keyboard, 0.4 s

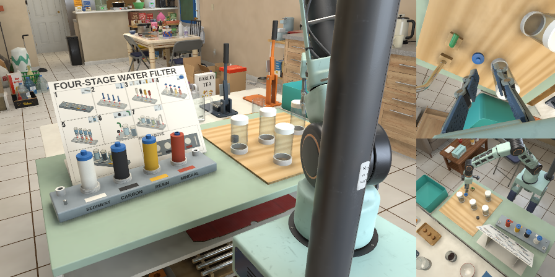R 335 356 1070, 5 97 25, -98 -1 22, 33. Base. Camera 483, -1 39 92, 100 2 0

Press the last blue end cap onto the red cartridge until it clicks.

> d22 f46 w10 e3
